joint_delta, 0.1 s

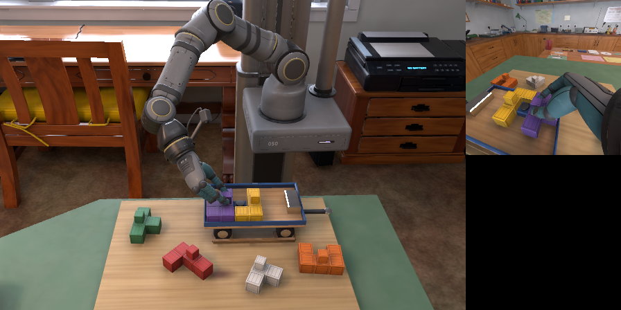R joints 77 53 50 81 22 51 -36, 519 -209 959, 7 70 -71, 99 -11 0, 7, tips 13 22 105, 15 50 107, 5 34 56. Torso joints 530. Camera 1154 -256 1519, -81 8 -58, 8 100 2

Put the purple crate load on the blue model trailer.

R499494502499501504506502t500499500i500502500m500500500
